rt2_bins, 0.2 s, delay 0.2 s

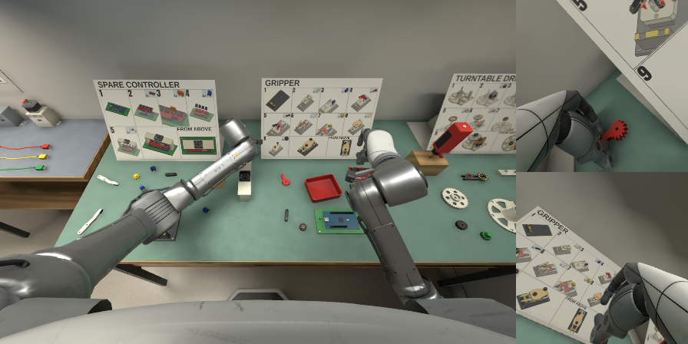R 549 -307 1042, 49 -9 -87, 85 -15 50, 7, tips 17 34 122, 18 68 124, 7 47 80, -11 43 71. L 738 77 854, 7 10 -99, -100 2 -7, 0, tips 18 -38 122, 19 -62 123, 7 -47 75, -11 -44 67. Base. Head 0 55. Camera 126 -1 1531, 57 0 -82, 0 -100 0

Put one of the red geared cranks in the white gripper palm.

0 128 128 128 128 128 128 239 128 128 128 128 128 128 128 128 128 128 128 128 126 128 146 128 128 128 255 128 128 128 128 128 128 128 128 127 128 127 126 128 128 128 128 128
